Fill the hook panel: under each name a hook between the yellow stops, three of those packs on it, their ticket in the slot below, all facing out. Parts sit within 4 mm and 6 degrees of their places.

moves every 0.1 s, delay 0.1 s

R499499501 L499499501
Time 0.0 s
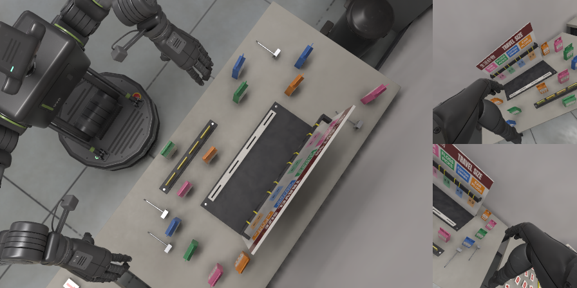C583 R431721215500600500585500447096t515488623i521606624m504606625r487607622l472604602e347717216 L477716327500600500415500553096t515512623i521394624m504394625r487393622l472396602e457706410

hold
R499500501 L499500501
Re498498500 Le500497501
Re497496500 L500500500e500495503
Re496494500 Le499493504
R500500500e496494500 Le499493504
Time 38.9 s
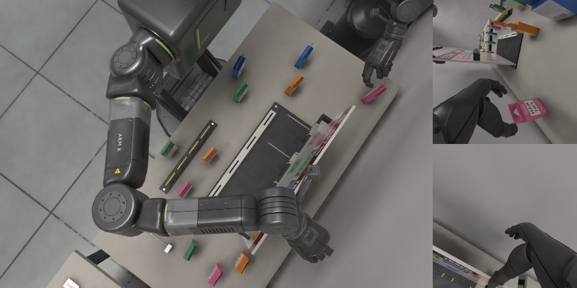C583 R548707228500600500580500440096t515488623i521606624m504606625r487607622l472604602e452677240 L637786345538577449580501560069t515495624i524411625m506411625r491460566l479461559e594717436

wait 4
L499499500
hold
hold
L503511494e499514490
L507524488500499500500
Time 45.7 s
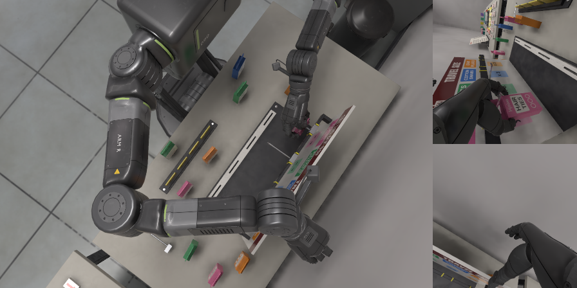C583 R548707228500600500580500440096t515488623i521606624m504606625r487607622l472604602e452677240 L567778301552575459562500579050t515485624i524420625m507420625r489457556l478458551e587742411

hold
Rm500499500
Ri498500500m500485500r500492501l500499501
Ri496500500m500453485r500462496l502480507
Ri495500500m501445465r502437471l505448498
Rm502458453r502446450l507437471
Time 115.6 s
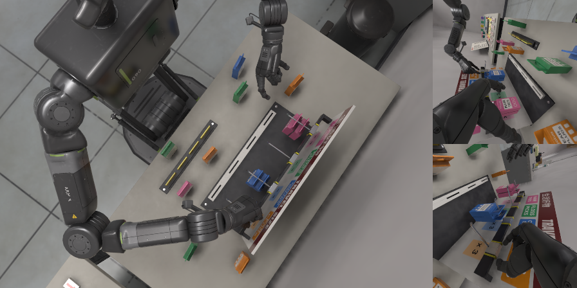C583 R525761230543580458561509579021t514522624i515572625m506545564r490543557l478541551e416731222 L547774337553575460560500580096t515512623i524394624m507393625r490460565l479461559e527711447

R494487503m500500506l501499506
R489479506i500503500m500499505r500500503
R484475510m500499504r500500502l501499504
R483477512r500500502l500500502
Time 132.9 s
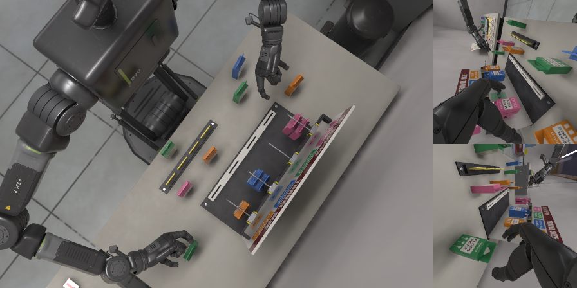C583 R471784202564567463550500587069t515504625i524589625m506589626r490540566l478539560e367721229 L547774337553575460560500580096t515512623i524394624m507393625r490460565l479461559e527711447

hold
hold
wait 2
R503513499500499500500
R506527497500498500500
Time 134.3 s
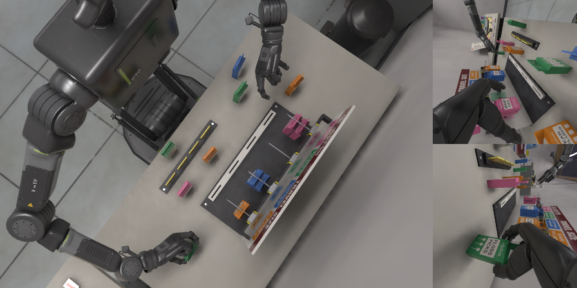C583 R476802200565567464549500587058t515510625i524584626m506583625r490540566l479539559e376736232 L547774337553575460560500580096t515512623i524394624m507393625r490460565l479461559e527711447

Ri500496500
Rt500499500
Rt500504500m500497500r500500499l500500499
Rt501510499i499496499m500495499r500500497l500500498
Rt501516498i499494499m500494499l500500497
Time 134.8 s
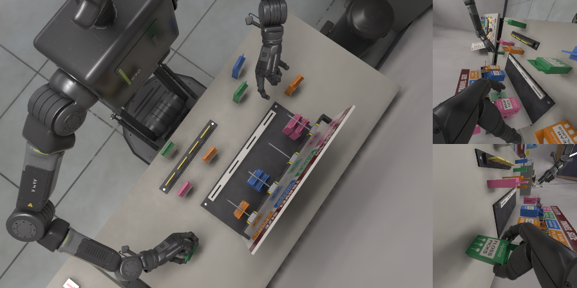C583 R476802200565567464549500587053t515511625i524580626m506579625r490540566l479539559e376736232 L547774337553575460560500580096t515512623i524394624m507393625r490460565l479461559e527711447

Rr500500497
Rt500515498i500492499m500492498r500500497l501500497
Rt500514498r500500497
Rt500512499r500500497l501501498
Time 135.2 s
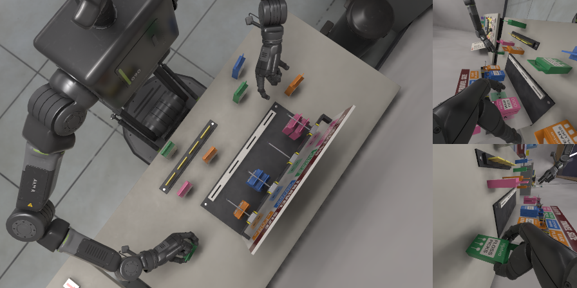C583 R476802200565567464549500587050t515514624i524579625m507579625r490540562l479539556e376736232 L547774337553575460560500580096t515512623i524394624m507393625r490460565l479461559e527711447

Rt500511499i499493500m499493499r500500497l500500498
Ri499494500m499494499l500500498
Rt501511499i499495500r500501497l500500498
Rt501510499m500495499l500501498
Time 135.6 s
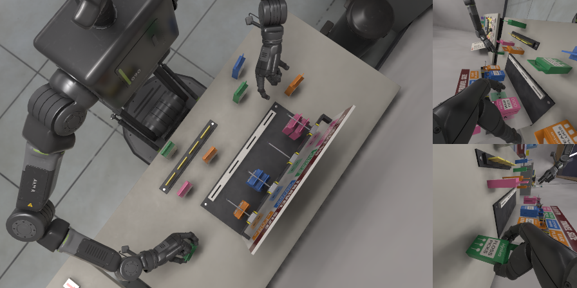C583 R476802200565567464549500587051t515513624i523579625m506578625r490540559l479540553e376736232 L547774337553575460560500580096t515512623i524394624m507393625r490460565l479461559e527711447

Rt500509499i500496499
Rr499501499l500501499
Rt500509499m500496499l500501499
Ri500496500r500502499
Rt500511499i500495500m500495499
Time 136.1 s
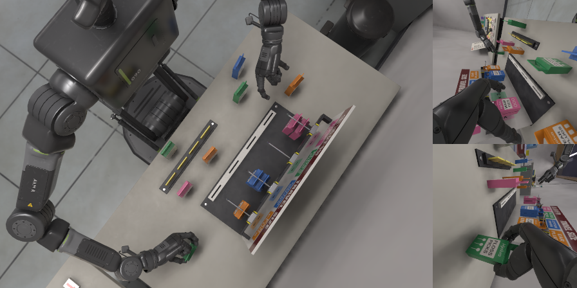C583 R476802200565567464549500587051t515512624i524579625m506579625r490541557l478541551e376736232 L547774337553575460560500580096t515512623i524394624m507393625r490460565l479461559e527711447

hold
Rm500494499
hold
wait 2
R502486503t501512499i499494499
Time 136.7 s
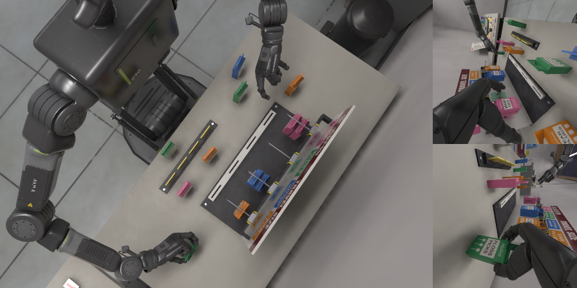C583 R476802200565567464549500587051t515513624i524579625m507579625r490543556l478541551e376736232 L547774337553575460560500580096t515512623i524394624m507393625r490460565l479461559e527711447

R505474508t501515498i499493499m499493498
R513469522500501500500
R521474538500502500500t501516498
R526478549500502500500m500493499e499483492
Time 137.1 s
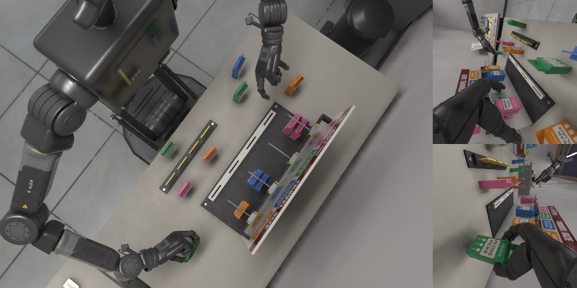C583 R478794203565567464549500587050t515513624i523578625m506578625r490543556l478541551e374732231 L547774337553575461560500580096t515512623i524394624m507393625r490460565l479461559e527711447

R527482550500502500500
R525487547500502500500
R523492544e514496491
R521495543501501499500
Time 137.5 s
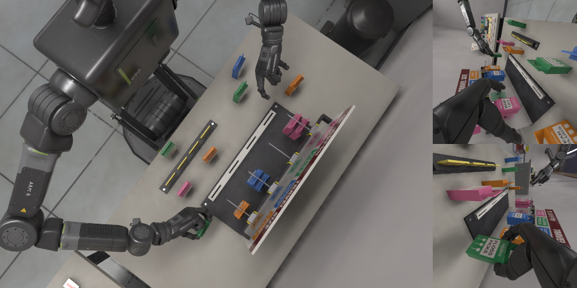C583 R488787223563567461552501586050t515513624i523578625m506578625r490543556l478541551e375726227 L547774337553575460560500580096t515512623i524394624m507393625r490460565l479461559e527711447

R520496543
R520496543500501500500e513530510
R522497545500502500500
R524497549
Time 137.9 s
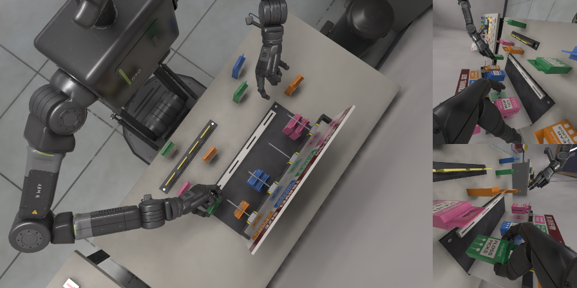C583 R497785240563567461552500585050t515513624i523578625m506578625r490543556l478541551e381732227 L547774337553575460560500580096t515512623i524394624m507393625r490460565l479461559e527711447

R526496552500502500500
R527494552500502500500
R529493552500502500500
R530492550500502500500
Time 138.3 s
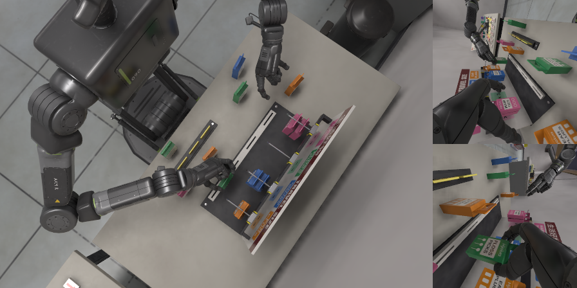C583 R507784261562567460555500584050t515513624i523578625m506578625r490543556l478541551e392751238 L547774337553575460560500580096t515512623i524394624m507393625r490460565l479461559e527711447

R533489549500502500500
R535487547500502500500
R536486543500502500500e550521538
R537486538500502499500e549515537
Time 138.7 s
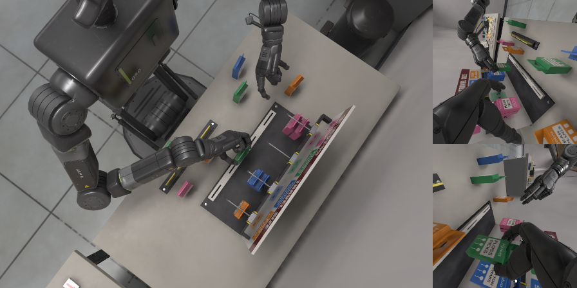C583 R520780282561567458557500582050t515513624i523578625m506578625r490543556l478541551e410765252 L547774337553575460560500580096t515512623i524394624m507393625r490460565l479461559e527711447

R531491523
R524497505
R513501495500500500500
hold
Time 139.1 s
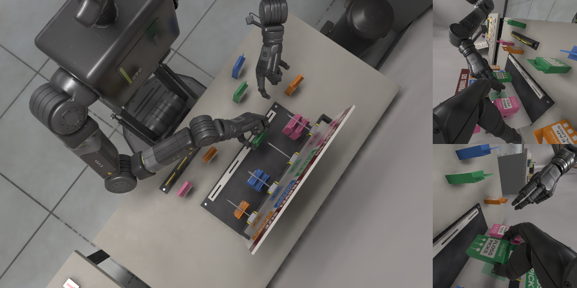C583 R534777292560567456559500581050t515513624i523578625m506578625r490543556l478541551e426769262 L548774338553575460560500580096t515512623i524394624m507393625r490460565l479461559e527712446

hold
hold
hold
hold
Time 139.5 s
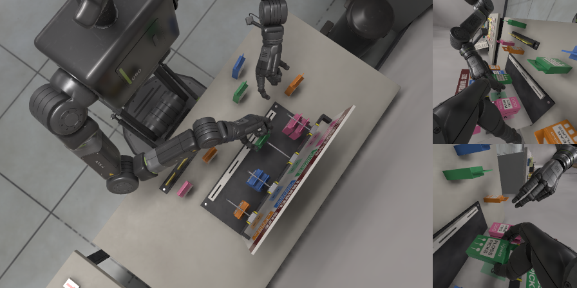C583 R535777291560567456559500581050t515513624i523578625m506578625r490543556l478541551e427768262 L547774337553575460560500580096t515512623i524394624m507393625r490460565l479461559e527712446

hold
R499500498
R498500498
hold
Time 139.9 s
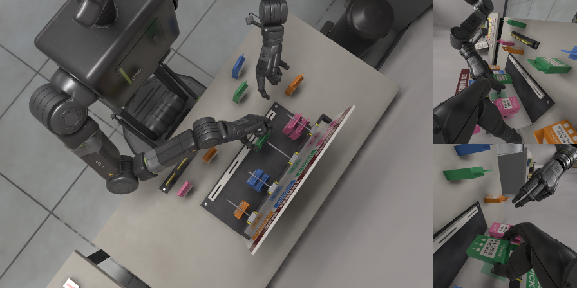C583 R535777291560567456559500581050t515513624i523578625m506578625r490543556l478541551e427768262 L547774337553575460560500580096t515512623i524394624m507393625r490460565l479461559e527711447

hold
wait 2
R507500495
R514501490500499499500
R519501486
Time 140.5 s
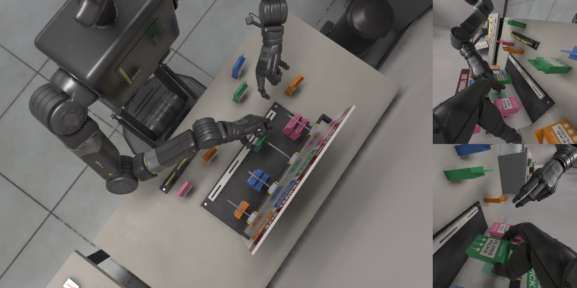C583 R535777290560567456559500581050t515513624i523578625m506578625r490543556l478541551e427768261 L547774337553575460560500580096t515512623i524394624m507393625r490460565l479461559e527711446

R520501484500499499500
R522500482
R523500482
R520501484
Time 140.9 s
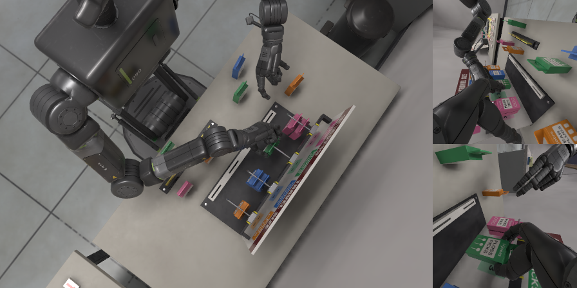C583 R544778284561566457558499582050t515513624i523578625m506578625r490543556l478541551e432765258 L547774337553575460560500580096t515512623i524394624m507393625r490460565l479461559e527711446

R516502487
R509501492
hold
hold
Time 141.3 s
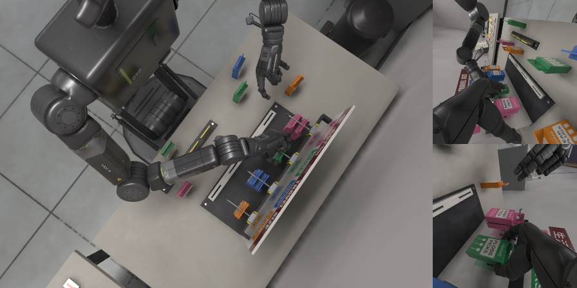C583 R551779279561566457558499582050t515513624i523578625m506578625r490543556l478541551e437762256 L548774337553575460560500580096t515512623i524394624m507393625r490460565l479461559e527711447

hold
hold
Rt500515498
hold
hold
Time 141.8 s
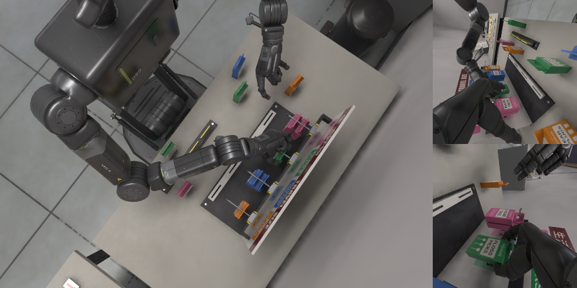C583 R551779279562566457558499582050t515513624i523578625m506578625r490543556l478541551e437762256 L548774337553575460560500580096t515512623i524394624m507393625r490460565l479461559e527712447

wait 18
Rt501514499
Rt500506500i500497500m500497500
Rt500499500i500501500m500501500
hold
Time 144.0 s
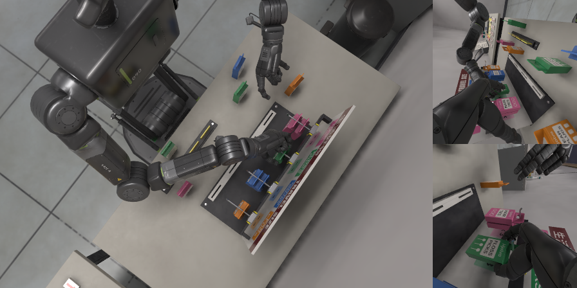C583 R551779279562566457558499582051t514512624i524579625m506579625r490543556l478541551e437762256 L548774337553575460560500580096t515512623i524394624m507393625r490460565l479461559e527711446

Rt500499500i500502500m500502500
Rt500499500i500502500m500502500
Rm500501500
Rt500496500i500504500m500504500r500499502l500499501
